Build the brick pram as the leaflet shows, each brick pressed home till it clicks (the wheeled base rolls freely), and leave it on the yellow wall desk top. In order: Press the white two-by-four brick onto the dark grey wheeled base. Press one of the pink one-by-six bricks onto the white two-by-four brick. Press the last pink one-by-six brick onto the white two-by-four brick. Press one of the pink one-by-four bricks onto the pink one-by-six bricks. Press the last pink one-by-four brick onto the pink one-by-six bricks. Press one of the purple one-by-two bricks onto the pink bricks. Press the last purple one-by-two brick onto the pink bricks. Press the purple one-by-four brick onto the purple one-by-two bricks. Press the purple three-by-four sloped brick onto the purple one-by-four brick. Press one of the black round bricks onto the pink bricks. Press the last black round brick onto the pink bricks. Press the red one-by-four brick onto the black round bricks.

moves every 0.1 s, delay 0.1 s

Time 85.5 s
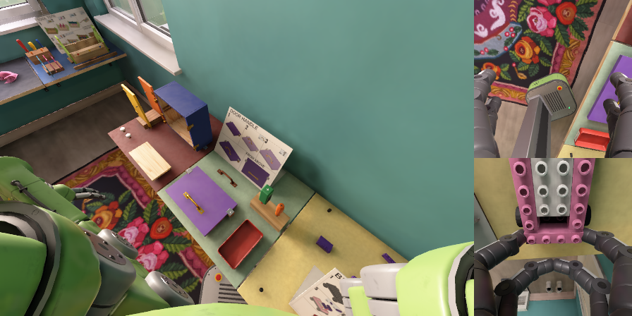C555 R666724224516597483575500567056t519465646i518537646m482505639r482495639e583639239 L368657304500600500551500586126t518574647i518426647m482426647r482574647e430612263

hold
R499501500499500499500t500528492i500460487m500483491r500516491
R499502500498500498500t500507499i500490499m500496498r500504498
Rt500499500i500501500m500501500r500499500
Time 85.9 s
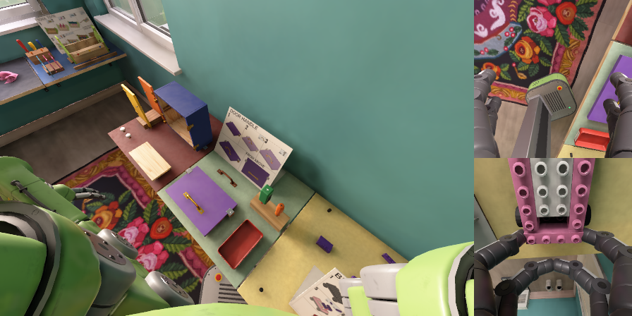C555 R666724224517597482575500567056t519465646i518537646m482505639r482495639e583639240 L367657304500600500551500586126t518574647i518426647m482426647r482574647e430612264

R499500500t500499500i500501500r500499500
Rt500499500i500501500m500501500r500499500
Rt500498500i500501500m500501500r500499500
R500497499t500493500i500506500m500511503r500489503
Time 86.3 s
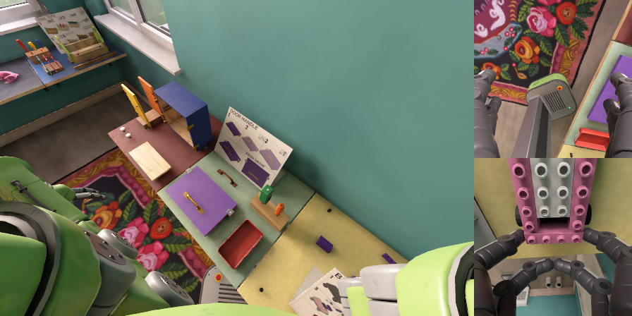C555 R666724224518596481574500567062t519463646i518540646m482507640r482493640e582639240 L368657304500600500551500586126t518574647i518426647m482426647r482574647e430612263

R500492499t499502501i500500501m500516507r500483507
R500485500t499510500i500500501m500514506r500486506
R499481501500500501500t500512500i500499500
R495487505505500505500t500512500i500501500
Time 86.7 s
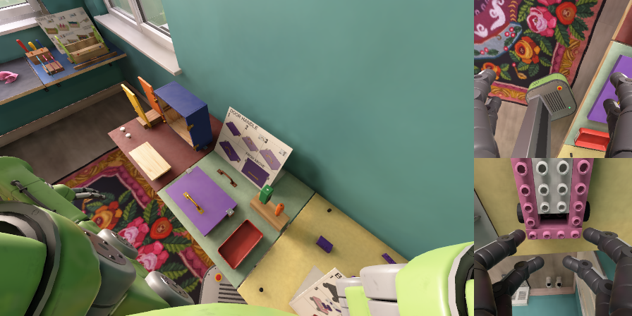C555 R666721224518596481574500567062t518464647i518542647m482521646r482479646e581640240 L367657304500600500551500586126t518574647i518426647m482426647r482574647e430612264

R491496510511500510500t500512497i500478496m500482494r500518494
R490501511513500512500t500501500i500498500m500501500r500499500
R491502510512500511500t500500501i500497500
R494501508509500509500i500498501
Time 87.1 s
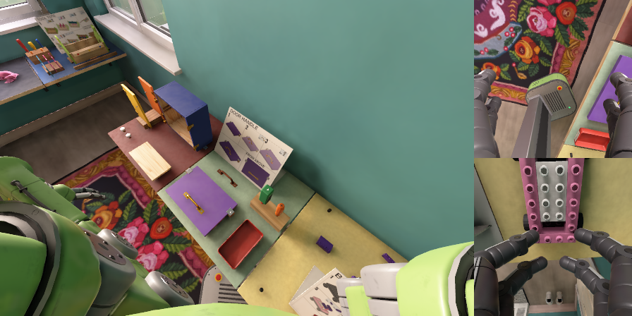C555 R663719228507599492575500567038t518477645i518531646m482515644r482486644e584638239 L368657304500600500551500586126t518574647i518426647m482426647r482574647e430612263

R496500505506500506500i500490500m500504501
R498499502t500508498i500488498m500489497r500511497
R498500501t500520492i500474491m500472489r500527489
R499499500t500499500i500498500m500503500r500497501
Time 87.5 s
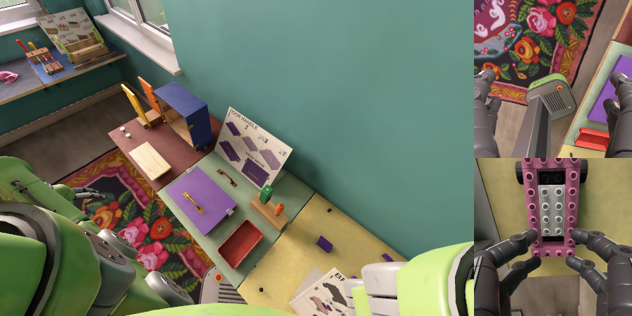C555 R661719231498600501575500567033t518477646i518526646m482521646r482479646e588636238 L367657304500600500551500586126t518574647i518426647m482426647r482574647e430612264

Rm500512504
Rm500516505
R500501499t500496501
R500503499501501500500
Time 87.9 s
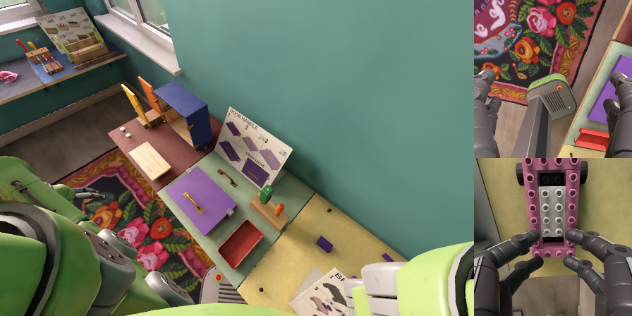C555 R661719231498600501575500567029t518477646i518523646m482522646r482478646e588636238 L368657304500600500551500586126t518574647i518426647m482426647r482574647e430612263

R499504500
R499503500
R499503500
R500503500
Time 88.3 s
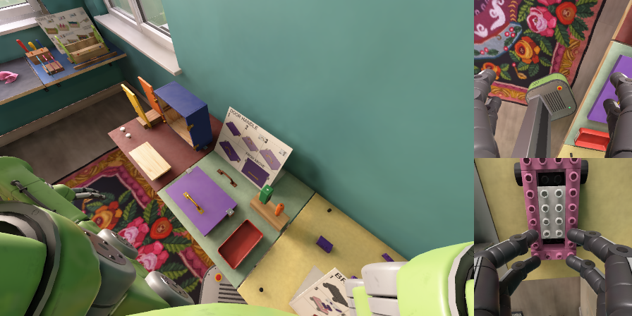C555 R660720231498600502575500566032t518476646i518524646m482524646r482476647e588636237 L367657304500600500551500586126t518574647i518426647m482426647r482574647e430612264

R499504500
R498505500
R497506500500500501500
R497508500
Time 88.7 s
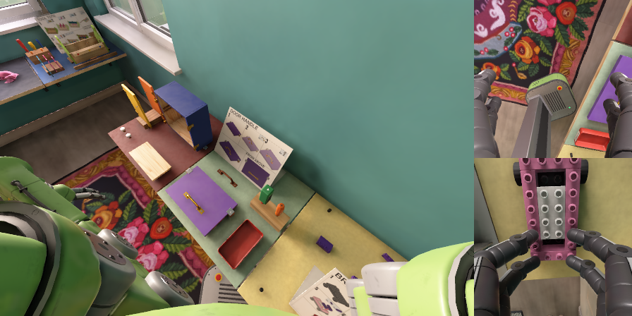C555 R661721231499600502575500566032t518476646i518524646m482524646r482476646e589636237 L368657304500600500551500586126t518574647i518426647m482426647r482574647e431612264

R496508501
hold
R497507500i500500501m500500501r500500501
hold
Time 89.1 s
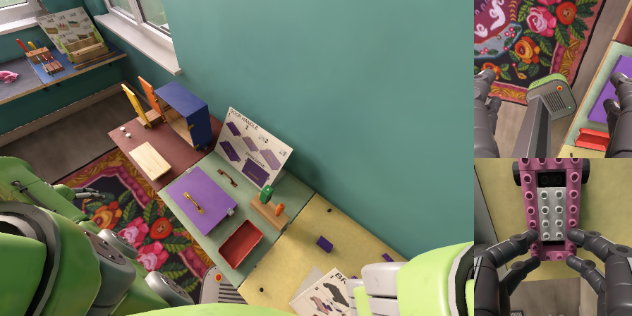C555 R661721231499600501575500566031t518476646i518524646m482524646r482476646e589636237 L368657304500600500551500586126t518574647i518426647m482426647r482574647e431612263

hold
hold
R498503500
R499499500
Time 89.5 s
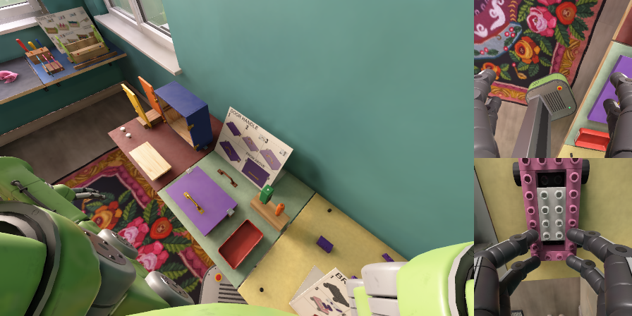C555 R661721231499600501575500566031t518476646i518524647m482524646r482476646e589636238 L368657304500600500551500586126t518574647i518426647m482426647r482574647e431612264

R500492500m500500501r500500501
R500486499501498500500t500502500i500498499m500498500r500502500
R499484499500490500500t500504499i500493498m500493498r500507498
R497487500500480500500t500509497i500486495m500486495r500514495
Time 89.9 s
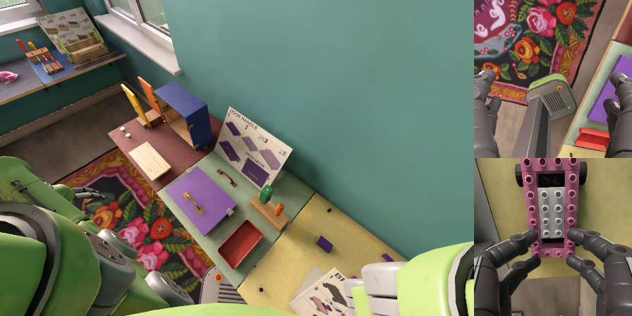C555 R660718231498600502575500567031t518477646i518524647m482524647r482476647e587636237 L367656304500600500551500586126t518574647i518426647m482426647r482574647e430612263

R495492501500471500500t500500501i500500501m500501500r500499500
R493497501500466500500i500505502m500505502r500495502
R493500501500464500500
R493500501500464499500t500498500
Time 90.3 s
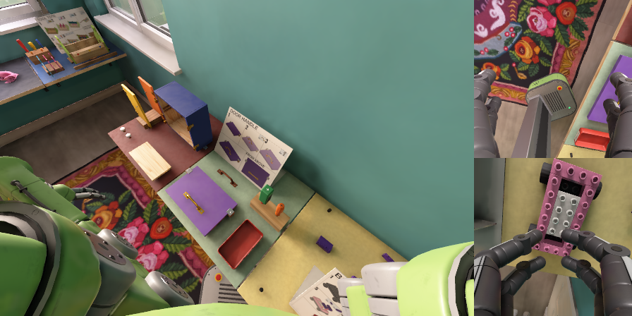C555 R659715231498600501545500589023t518480647i518519646m482520646r482481646e585637238 L368657304500600500551500586126t518574647i518426647m482426647r482574647e430612263

R493500501500464499500i500501500r500499500
R493500502500464499500
R493499502500463499500
R493500502500464500500
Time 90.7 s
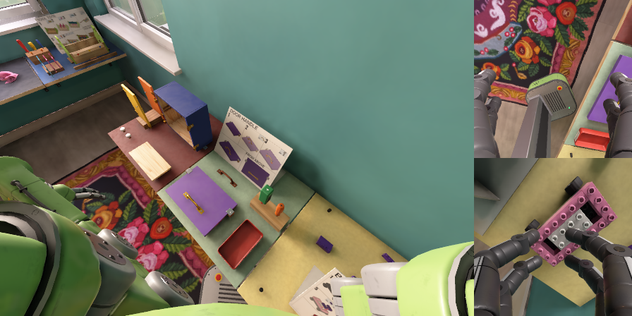C555 R656715232499600500495500600028t518478647i518522647m482522647r482478647e582638239 L367657304500600500551500586126t518574647i518426647m482426647r482574647e430612263

R494499502500464500500
R494500501500465500500
R495499501500468499500
R496499501500473499500
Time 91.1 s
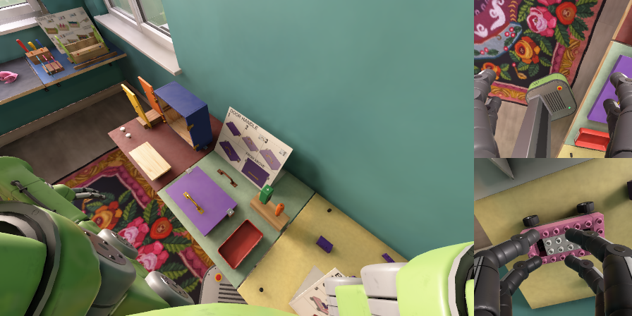C555 R654715233499600499446500584028t518478647i518522647m482522647r482478647e579638239 L368657304500600500551500586126t518574647i518426647m482426647r482574647e430612263

R497500500501479500500
R498500500501485500500
R499499500500493500500
R500500500
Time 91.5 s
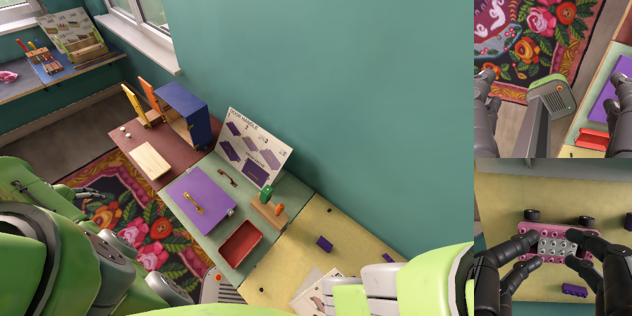C555 R652715233500600500422500563028t518478647i518522647m482522647r482478647e577638239 L368657304500600500551500586126t518574647i518426647m482426647r482574647e430612263

R500500499500500500500
R500500499
hold
B501501500
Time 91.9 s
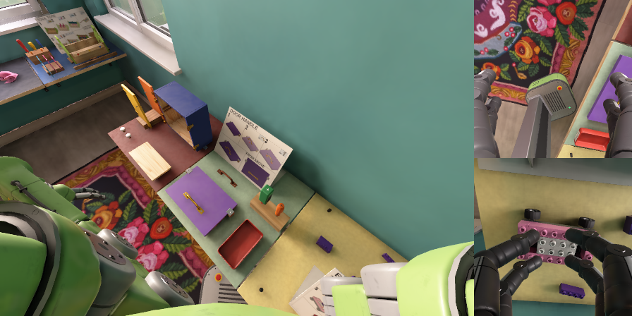C555 R652715233500600500421500561028t518478647i518522647m482522647r482478647e577638239 L367657304500600500551500586126t518574647i518426647m482426647r482574647e430612263

B506507500
B515517500
B525529500
B533538500
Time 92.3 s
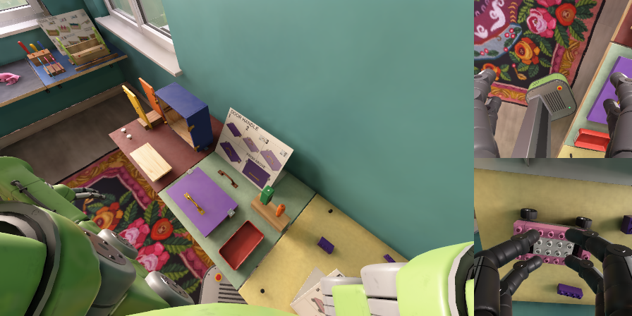C555 R651716234499600500421499561028t518478647i518522647m482522647r482478647e575639242 L367656305499600501551500586126t518574647i518426647m482426647r482574647e428612266

B537543499
B537544499
B534540500
B526531500
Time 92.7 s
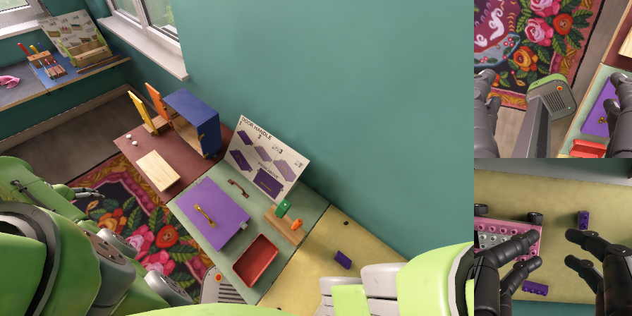C555 R652714233500600500421500561028t518478647i518522647m482522647r482478647e577638238 L367657304500600500551500586126t518574647i518426647m482426647r482574647e431612263

B516519500
hold
hold
hold
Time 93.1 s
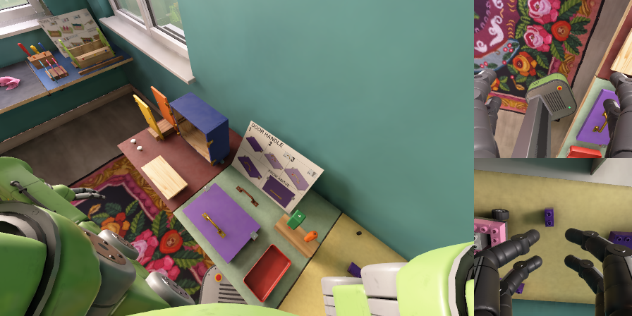C555 R654714231500600499421501561028t518478647i518522647m482522647r482478647e580638237 L369657303500600500551500586126t518574647i518426647m482426647r482574647e433612261

hold
hold
hold
hold
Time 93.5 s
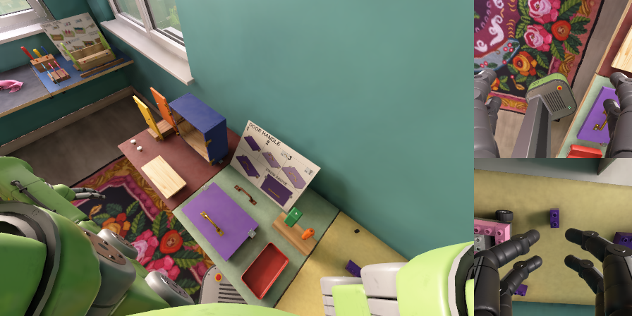C555 R652715234500600500421500561028t518478647i518522647m482522647r482478647e576638240 L367656304500600500551500586126t518574647i518426647m482426647r482574647e429612265

hold
hold
hold
R501510498
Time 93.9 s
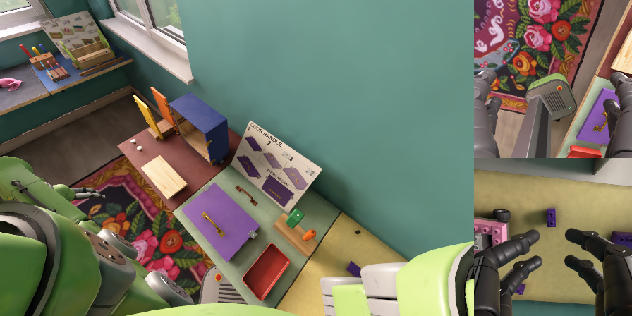C555 R652715233500600500421500561028t518478647i518522647m482522647r482478647e577638239 L368657304500600500551500586126t518574647i518426647m482426647r482574647e431612263

R501519498
R500520499
R500513499
R500507500
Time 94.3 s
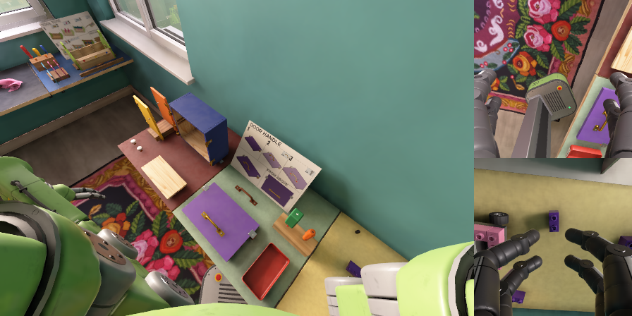C555 R653721233499600500421500561028t518478647i518522647m482522647r482478647e579639239 L367657304500600500551500586126t518574647i518426647m482426647r482574647e430612264

hold
hold
R499500499
hold
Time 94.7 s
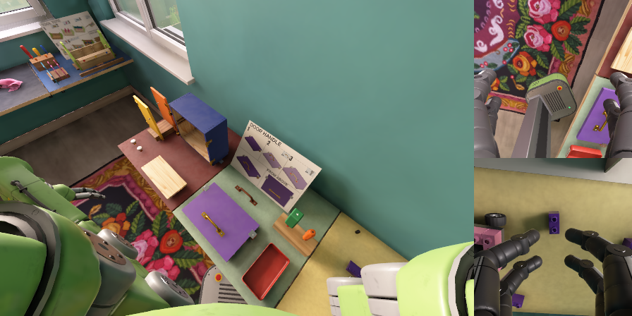C555 R653723233500600500421500561028t518478647i518522647m482522647r482478647e579639239 L367657304500600500551500586126t518574647i518426647m482426647r482574647e430612264

hold
R499506500
R499513500
R499518500
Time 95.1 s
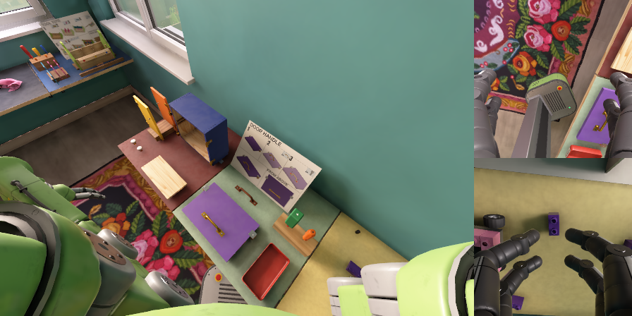C555 R652724233500600500421500561028t518478647i518522647m482522647r482478647e579639239 L368657304500600500551500586126t518574647i518426647m482426647r482574647e430612263

R500519500
R499517500
R500513500t500503500i500497500m500497500r500503500
R499508500t500508500i500492500m500491500r500509500
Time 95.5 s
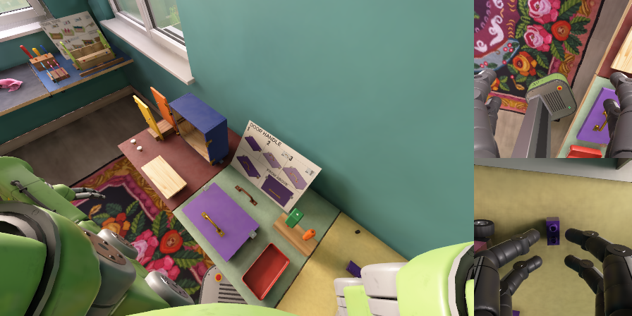C555 R652732233499600500421500561028t518478647i518522647m482522647r482478647e582639239 L367657304500600500551500586126t518574647i518426647m482426647r482574647e430612264

R500504500t500504500i500495499m500495499r500505499
R499502500t500514494i500479491m500478491r500521491
Rt500504500i500497500m500496500r500504500
R500500499t500498501i500504502m500499502r500500502
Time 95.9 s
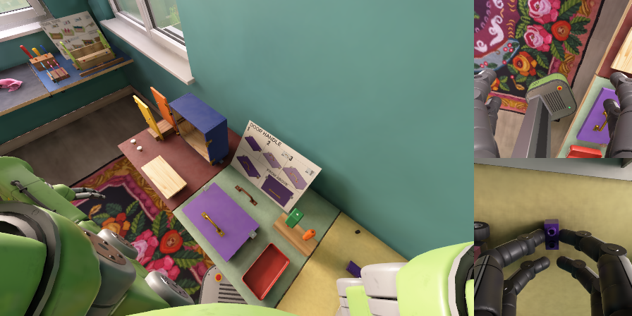C555 R652734233500600500421500561011t518486645i518513644m482507643r482492643e583639239 L368657304500600500551500586126t518574647i518426647m482426647r482574647e430612263

Rt500507497i500490496m500495498r500505498
Rt500520490i500469483m500474484r500525485
Rt500530482i500458471m500463471r500537472
Ri500461473m500467475r500533475
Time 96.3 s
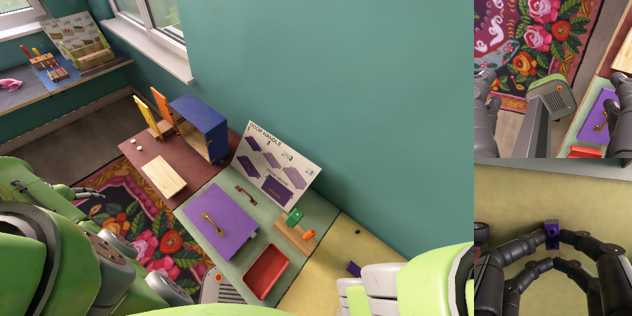C555 R652734233500600500421500561009t518487645i518512645m482505643r482495643e583639239 L367657304500600500551500586126t518574647i518426647m482426647r482574647e430612263

R500499500t500530482i500460473m500466476r500534476
R500496500i500460472m500466475r500534475
R500492500t500531481i500459471m500465474
R499484499
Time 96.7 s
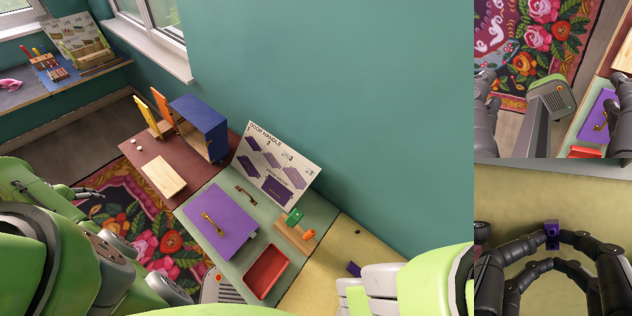C555 R652733233500600500421500561008t518487645i518512645m482504642r482495642e583639239 L367657304500600500551500586126t518574647i518426647m482426647r482574647e430612263

R498478501500498500500
R495475506500493500500t500530482i500460473m500466475
R490476514500487500500
R482478524500481500500
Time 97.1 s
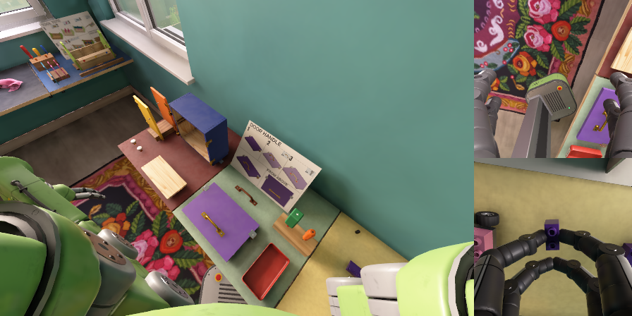C555 R651724235500600500417500556008t518487645i518512645m482504642r482495642e578639239 L367657304500600500551500586126t518574647i518426647m482426647r482574647e430612264

R477479532500476501500t500529482m500467475r500533476
R474478535501473501500
R476476534501474501500
R478477530500477501500
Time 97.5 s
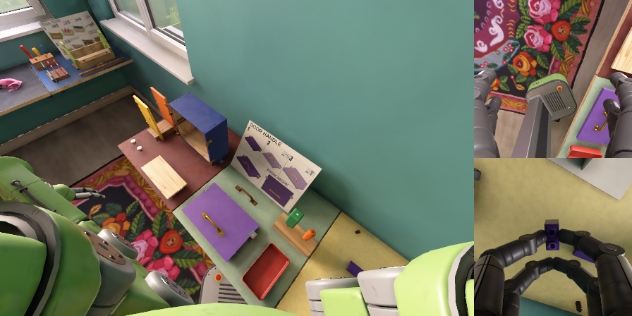C555 R642715247501600500403501525008t518487645i518512645m482504642r482495642e567641242 L368657304500600500551500586126t518574647i518426647m482426647r482574647e430612263

R482480525500481501500
R487486518501485501500
R492491511501489501500
R496495506501493501500
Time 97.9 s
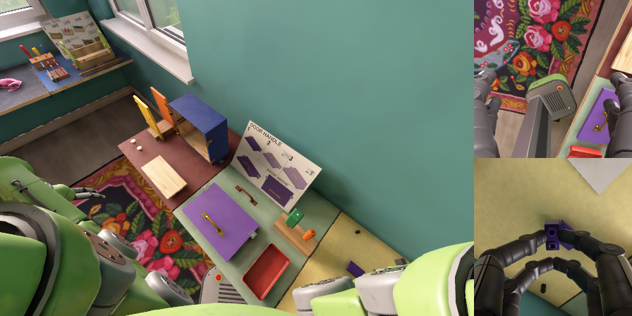C555 R636707257500600500400500500008t518487645i518512645m482504642r482495642e560640243 L368657304500600500551500586126t518574647i518426647m482426647r482574647e430612263

hold
hold
hold
hold
R500500499
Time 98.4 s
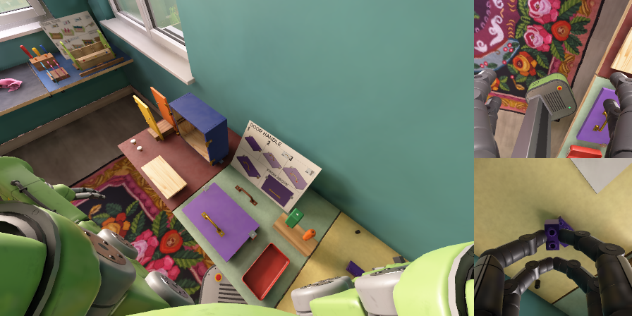C555 R635706258499600500400500496008t518487645i518512645m482504642r482495642e560640243 L368657304500600500551500586126t518574647i518426647m482426647r482574647e430612263

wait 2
R501500499 B499499500
B494493500
B488486500
B481477500
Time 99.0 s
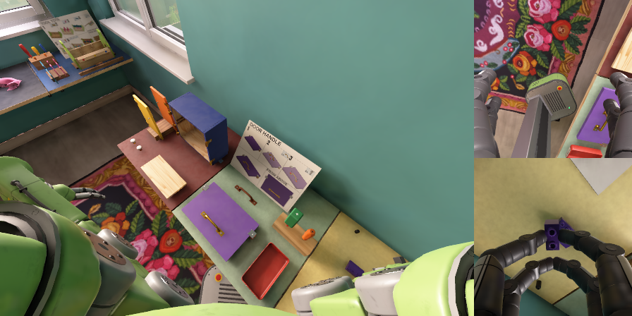C555 R636706257500600500400500496008t518487645i518512645m482504642r482495642e561640243 L368657303500600500551500586126t518574647i518426647m482426647r482574647e431612263

B475470501
B469463501
B464458501
B460453500
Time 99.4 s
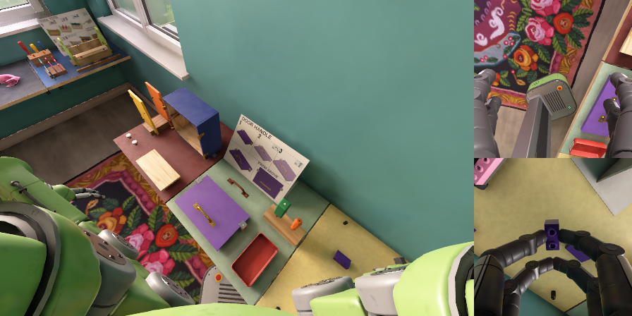C555 R636706257500600500400500496008t518487645i518512645m482504642r482495642e559640245 L368657303500600500551500586126t518574647i518426647m482426647r482574647e429612264

B457450501
B455447501
B454446501
B454445500
